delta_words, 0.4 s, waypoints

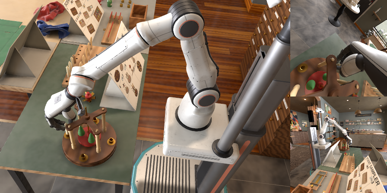R -261 940 661, 14 99 8, -98 15 -12, 8, tips 23 53 176, 31 84 176, 6 82 173, -14 57 94, -30 56 85. Base. Camera 1059, 6 74 67, 100 -9 0

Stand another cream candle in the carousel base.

R left 10 up 50 open 20t499489501i503508502m503510505r501499500l500499499 B500500500
